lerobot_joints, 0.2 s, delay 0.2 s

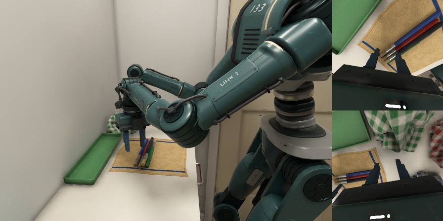R joints 32 3 -9 81 8 -113 7, 511 -201 856, -1 0 -100, 3 -100 0, 45. L joints 50 8 -63 77 46 -97 3, 470 16 842, -1 1 -100, -80 -60 0, 45. Torso joints 448. Base. Camera 278 697 1208, 11 -94 -32, -99 -12 0
{"right_j1.pos": 31.9, "right_j2.pos": 3.2, "right_j3.pos": -9.1, "right_j4.pos": 81.0, "right_j5.pos": 8.0, "right_j6.pos": -112.5, "right_j7.pos": 7.5, "right_grip.pos": 41, "left_j1.pos": 49.7, "left_j2.pos": 7.9, "left_j3.pos": -62.7, "left_j4.pos": 76.6, "left_j5.pos": 46.2, "left_j6.pos": -97.4, "left_j7.pos": 2.8, "left_grip.pos": 41, "t1.pos": 447.8, "forward.pos": 0.0, "left.pos": 0.0, "turn_left.pos": 0.0}

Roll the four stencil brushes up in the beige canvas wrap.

{"right_j1.pos": 32.7, "right_j2.pos": 2.0, "right_j3.pos": -9.5, "right_j4.pos": 78.8, "right_j5.pos": 7.2, "right_j6.pos": -111.4, "right_j7.pos": 8.8, "right_grip.pos": 41, "left_j1.pos": 48.7, "left_j2.pos": 8.8, "left_j3.pos": -59.2, "left_j4.pos": 75.8, "left_j5.pos": 44.4, "left_j6.pos": -98.1, "left_j7.pos": 13.3, "left_grip.pos": 41, "t1.pos": 447.8, "forward.pos": -0.1, "left.pos": 0.0, "turn_left.pos": 0.0}
